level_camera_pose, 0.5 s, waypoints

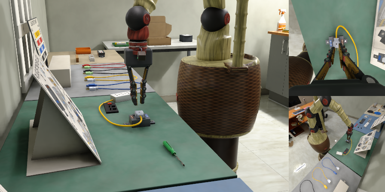R -24 324 1061, -1 100 -1, -98 -1 -20, 14. Base. Camera 419, 0 29 96, 100 1 0
R494581515499600499402499480014 B500500500

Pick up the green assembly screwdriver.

R513583470500600499404500473036
